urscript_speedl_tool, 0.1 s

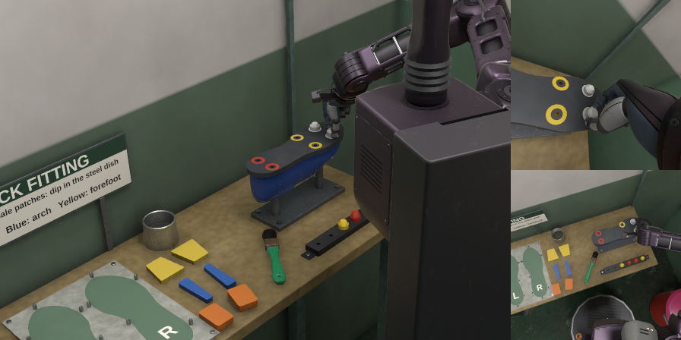R 129 798 1521, -1 100 0, -22 0 97, 8, tips 13 25 104, 13 55 105, 6 37 54, -8 34 48, -18 35 43. Base. Camera 959, -2 50 86, 100 5 0

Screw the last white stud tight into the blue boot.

speedl(in_tool([0.000, 0.000, 0.010, 0.04, -0.07, 1.95]), a=5)
rq_move(255)
set_thumb([0.000, 0.000, 0.000])
set_index([0.000, 0.000, 0.000])
set_middle([0.000, 0.000, 0.000])
set_ring([0.000, 0.000, 0.000])
set_little([0.000, 0.000, 0.000])
set_base([0.000, 0.000, 0.00])
